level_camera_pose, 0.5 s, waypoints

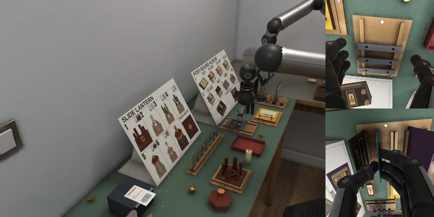R 543 663 1515, 0 100 0, 86 0 -52, 0, tips 0 -9 145, 23 7 146, 0 7 147, -23 6 147. L 364 722 1219, 2 100 2, -51 3 -86, 112, tips 0 66 144, 23 -64 147, 0 -64 147, -23 -64 147. Base. Camera 785, -2 47 88, 100 5 0
R636666629500600500586500448000t500500500i500500500m500500500r500500500 L591680555502600502449503414112t500500500i500500500m500500500r500500500 B500500500

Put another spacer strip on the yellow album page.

Rt500505498i500499500m500498499r500497499 L591691555502600502448503414113
